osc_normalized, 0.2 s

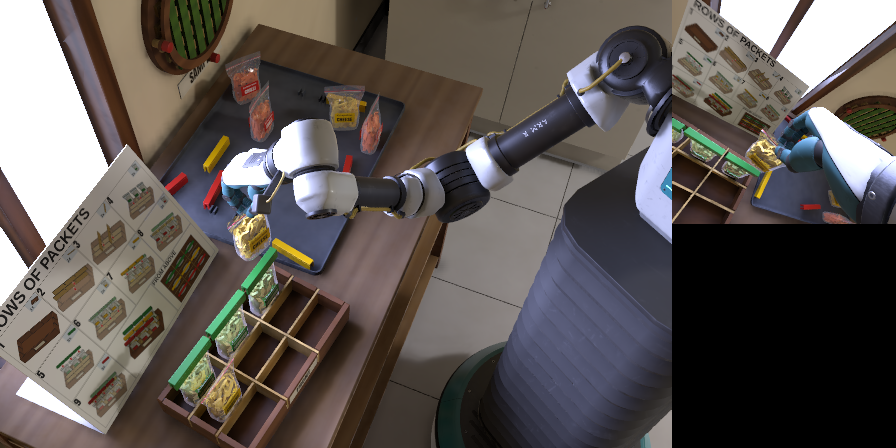R 543 -433 1103, 2 -1 -100, 48 -88 2, 0, tips 18 45 123, 21 58 123, 5 54 120, -10 40 66, -22 39 60. Base. Camera 817 221 2044, -33 -48 -82, -83 56 0

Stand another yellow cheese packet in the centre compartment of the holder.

[-0.001, 0.001, -0.001, 0.000, 0.000, 0.000, 1.00, 0.000, 0.000, 0.000, 0.000, 0.000, 0.000, 0.000, 0.000, 0.000, 0.000, 0.000, 0.000, 0.000, 0.000, 0.000, 0.000, 0.006, 0.155]
